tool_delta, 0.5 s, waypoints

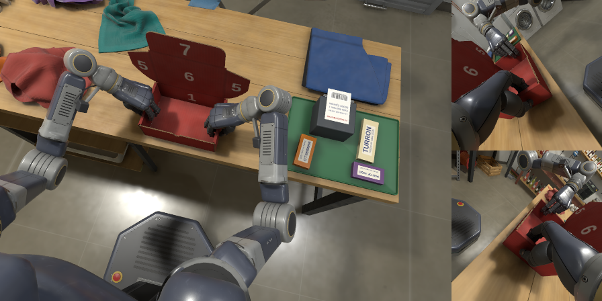R 13 781 327, -11 99 0, -99 -11 7, 3, tips 18 39 123, 24 59 125, 6 56 123, -10 43 55, -22 42 51. L -214 779 381, 9 100 -3, -97 9 23, 5, tips 16 -38 122, 23 -58 124, 6 -59 124, -10 -44 56, -22 -42 50. Base. Camera 1610, 4 95 32, 100 -5 0

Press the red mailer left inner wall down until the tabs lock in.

R499501515500500500497t502533483i497483493m499487493r500500501l501499501 L499498472500500499507t500504500i500496500m500496500r500501500l501500500 B500500500
